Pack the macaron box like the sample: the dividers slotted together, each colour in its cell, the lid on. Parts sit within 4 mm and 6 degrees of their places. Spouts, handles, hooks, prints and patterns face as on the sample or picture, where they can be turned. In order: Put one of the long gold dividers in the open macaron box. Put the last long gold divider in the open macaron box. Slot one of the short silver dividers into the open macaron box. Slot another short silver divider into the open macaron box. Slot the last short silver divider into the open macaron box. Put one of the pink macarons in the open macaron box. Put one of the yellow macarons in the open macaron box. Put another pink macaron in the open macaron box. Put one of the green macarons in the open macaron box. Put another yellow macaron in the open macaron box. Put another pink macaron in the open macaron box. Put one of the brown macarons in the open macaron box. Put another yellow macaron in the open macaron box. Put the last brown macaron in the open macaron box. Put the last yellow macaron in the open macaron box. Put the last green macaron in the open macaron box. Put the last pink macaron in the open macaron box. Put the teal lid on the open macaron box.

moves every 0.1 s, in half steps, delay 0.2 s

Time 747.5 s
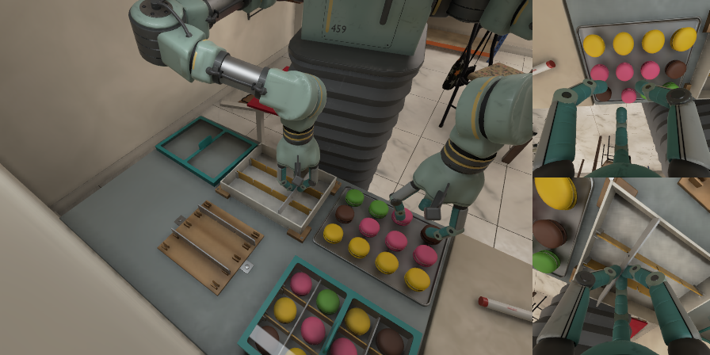C549 R514624352505600498418505557000t500492647i506504646m494504646e449547382 L568608319500600500401500514047t500532647i527484647m472484647e638544325

R500526504
R499522503
R499518503
hold
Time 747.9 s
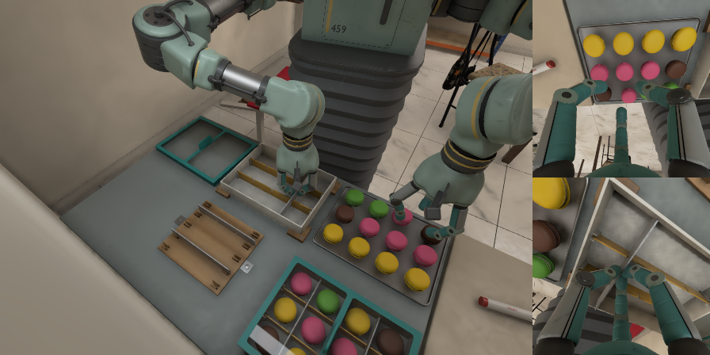C549 R514628353505600498418505557000t500491647i506504646m494504646e450550382 L568608319500600500401500514047t500532647i527484647m472484647e638544325

hold
hold
Rt500513493i492492494m507492494
Rt500504498i498496498m502497498
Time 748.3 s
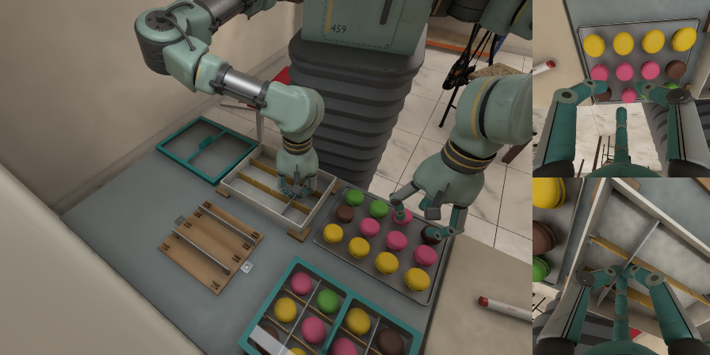C549 R514630352505600498418505557000t500491647i506504646m494504646e450551382 L568608319500600500401500514047t500532647i527484647m472484647e638544325

Rt500499500i501500500m499500500
Rt500498500i502501500m498501500
Rt500497500i503501500m497501500
Rt500496500i504502500m496502500
Rt500496499i506503500m495502500
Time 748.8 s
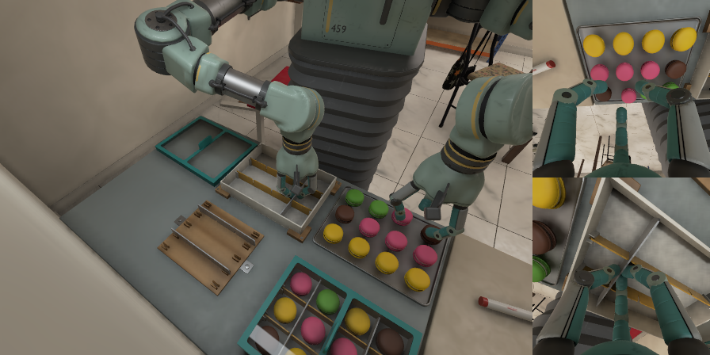C549 R514630353505600498418505557003t500489648i507505646m493505646e450551382 L568608319500600500401500514047t500532647i527484647m472484647e638544325

Rt500498499i507503501
Ri508503502m498501500
Ri508503503
R499498503i508502503
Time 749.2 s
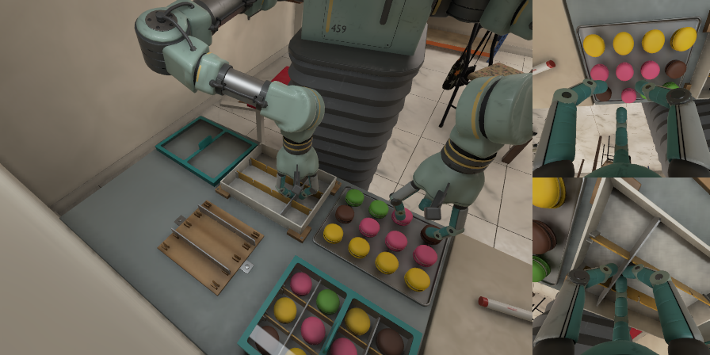C549 R514630353505600498418505557010t500485647i509506645m488507646e450551382 L568608319500600500401500514047t500532647i527484647m472484647e638544325

R499486503
R498472501i508502502
R493448498i507502502
R491434499499498498500i501500500
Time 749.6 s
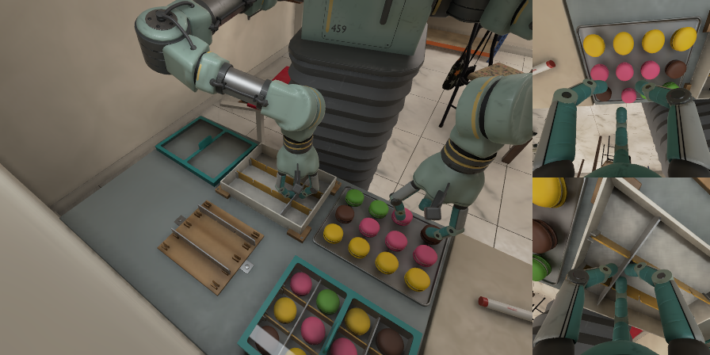C549 R514628353505600498418505557015t500485646i515508647m488507646e450550382 L568608319500600500401500514047t500532647i527484647m472484647e638544325

R484438497500488500500i496499499
R481456494500476500500t500498500i497500499m498501500
R470478488499464503500
R461488482499456503500
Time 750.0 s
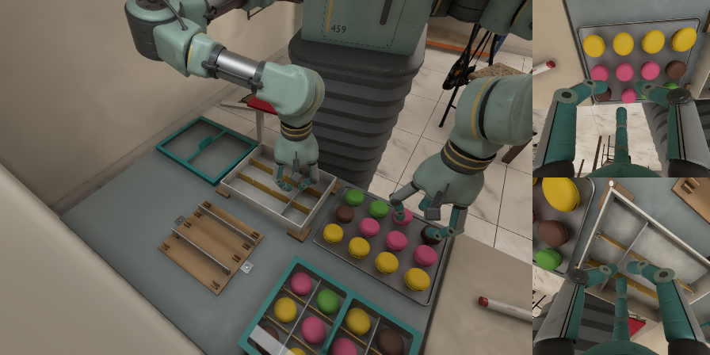C549 R512619352505600498415505552015t500485646i515508647m487507646e448543383 L568608319500600500401500515047t500532647i527484647m472484647e638544325

R454494481499452503500
R452496480498452501500
R452498480498452501500
R452498480499450503500
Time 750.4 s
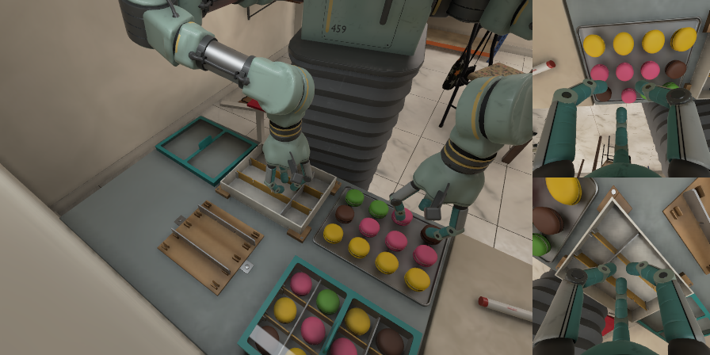C549 R506618348504600499405504531017t500483646i515509647m486508646e446540384 L568608319500600500401500514047t500532647i527484647m472484647e638544325

R454496481499450503500
R452496480499450503500
R452498480499450503500
R452498480499450503500
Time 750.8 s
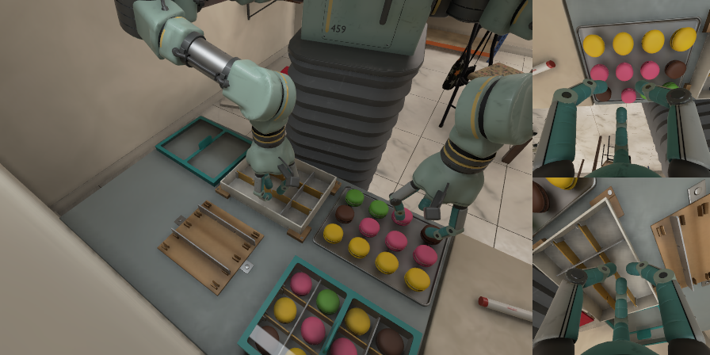C549 R497618344504600499400504499017t500483646i515509647m486508646e444536387 L568608319500600500401500515047t500532647i527484647m472484647e638544325

R454498479499450503500
R454498479499450503500
R453498481499450503500
R452496480499450503500
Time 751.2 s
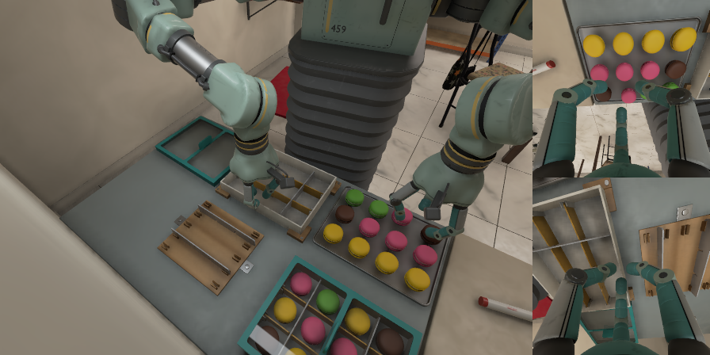C549 R490618340503600500404503474017t500483646i515509647m486508646e443534388 L568608319500600500401500514047t500532647i527484647m472484647e638544325

R452496480499452503500
R452498480499452503500
R454498481499450503500
R454498481499450503500
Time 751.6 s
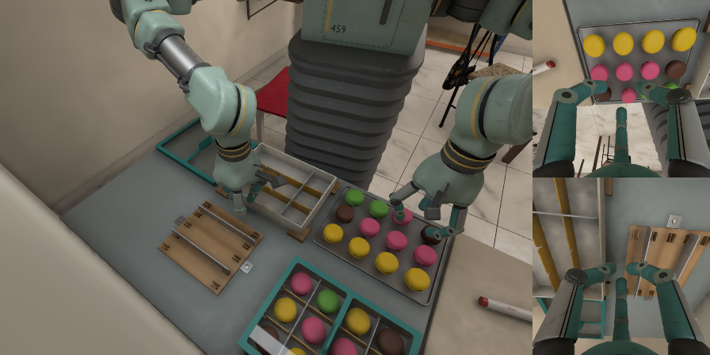C549 R481618336501600500417501444017t500483646i515509647m486508646e442532389 L568608319500600500401500515047t500532647i527484647m472484647e638544325

R457500482499452503500
R460504483500456500500
R470514488500466500500
R480522492500480500500
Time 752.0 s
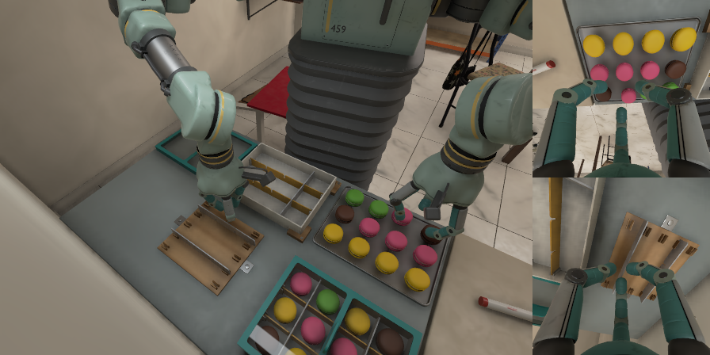C549 R474618332500600500436500423017t500483646i515509647m486508646e442532389 L568608319500600500401500514047t500532647i527484647m472484647e638544325

R490522497
R496516501
hold
hold
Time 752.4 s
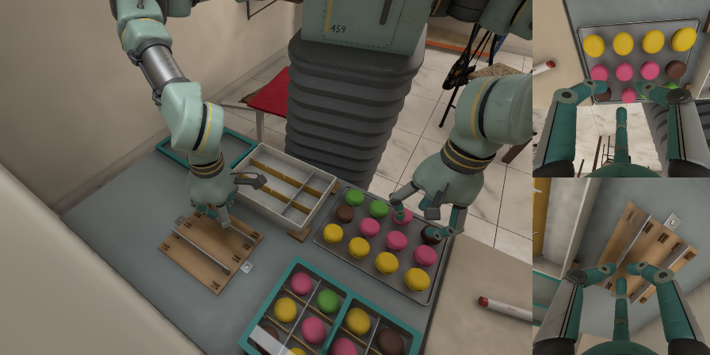C549 R471622331500600500443500418017t500483646i515509647m486508646e442534389 L568608319500600500401500514047t500532647i527484647m472484647e638544325

hold
R501508502
R502520499
R502530499
R502534499
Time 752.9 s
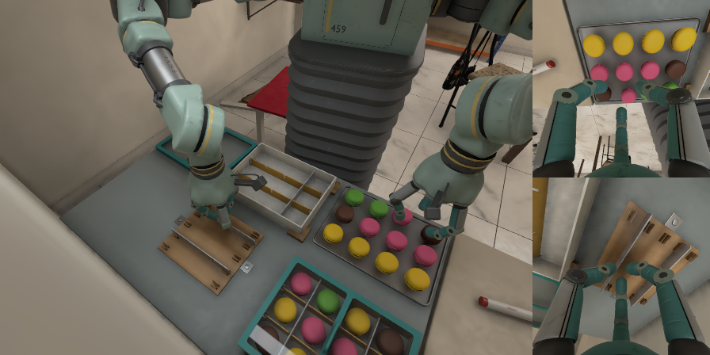C549 R471622331500600500443500418017t500483646i515509647m486508646e442535389 L568608319500600500401500515047t500532647i527484647m472484647e638544325

R501526502
R501518504
hold
Rt500504500i497498500m503498500
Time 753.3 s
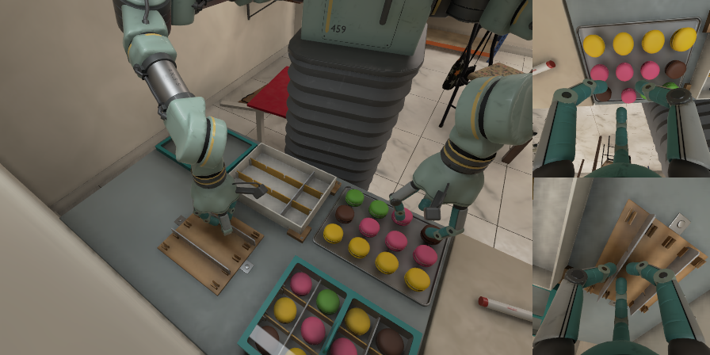C549 R471629330500600500443500418017t500483646i515509647m486508646e443539388 L568608319500600500401500514047t500532647i527484647m472484647e638544325

Rt500505500i496497500
R501496504m504498500
Rt500505500i496497500m504498500
Rt500505500i495498500m504498500
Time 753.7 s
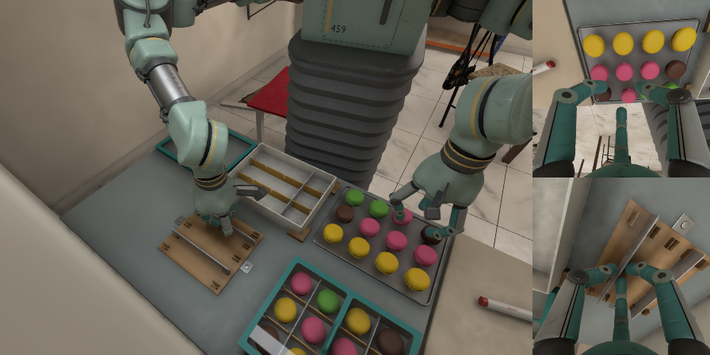C549 R471629331500600500443500418012t500486646i513507647m488507646e443539388 L568608319500600500401500515047t500532647i527484647m472484647e638544325

Rt500505500i495498500m504498500
R499496503t500499500i500500499m504497500
R499486503m505496499
R500470504t500503499i498498499m502498499
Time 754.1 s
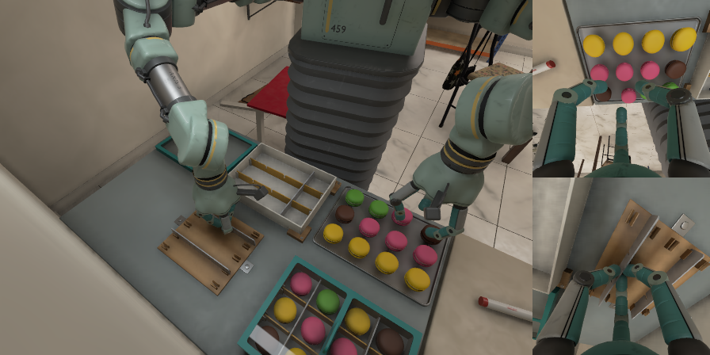C549 R472629331500600500443500418004t500491647i509506647m491506647e443539388 L568608319500600500401500514047t500532647i527484647m472484647e638544325

R501444504t500509496i492494496m506496496
R505426507t500514493i486491492m511493492
R508428510500506500500t500515492i483489489m515490489
R514444516500514500500
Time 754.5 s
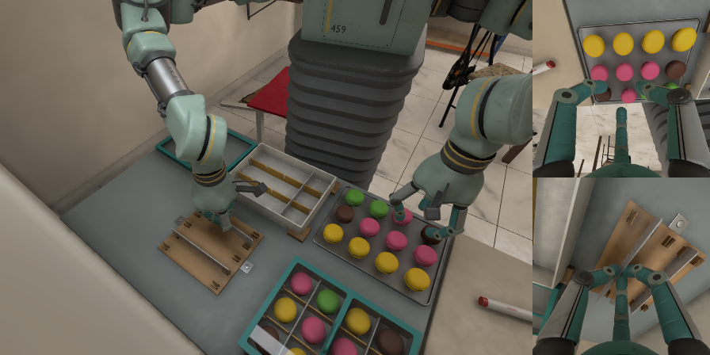C549 R471625331500600500443500418002t500490647i508505647m494505647e442537388 L568608319500600500401500514047t500532647i527484647m472484647e638544325

R519468523500526500500i485490490
R526480529500536500500
R532492533500544500500
R535494536500548500500
